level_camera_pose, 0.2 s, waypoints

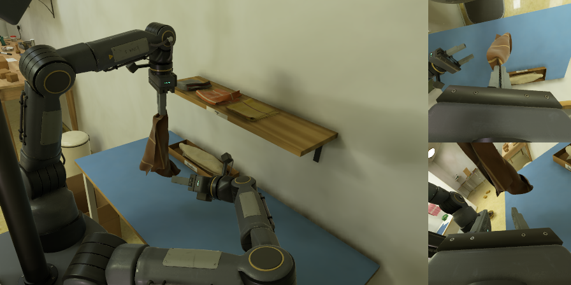R -66 573 795, -79 27 55, 60 53 60, 52. L -142 392 914, 0 100 0, -44 0 90, 3. Base. Camera 784, 3 48 88, 100 -6 0
R484643449421527555560553560052 L465598479500600500456500590003 B500500500

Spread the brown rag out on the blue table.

L465598479500600500456500590000 B500499500
